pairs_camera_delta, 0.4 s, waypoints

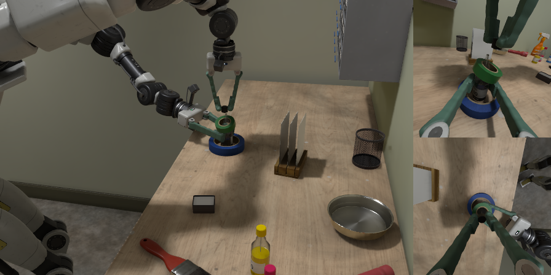R 55 -97 1311, 3 89 46, -100 1 3, 18. L 60 -14 1370, 78 43 -47, -62 38 -69, 34. Camera 670, -3 -89 -46

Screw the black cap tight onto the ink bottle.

R: position x=+5 y=-4 z=+10 rotation rx=+0.0 ry=-2.6 rz=-1.9 grip=-4 | L: position x=+0 y=+0 z=-1 grip=-6
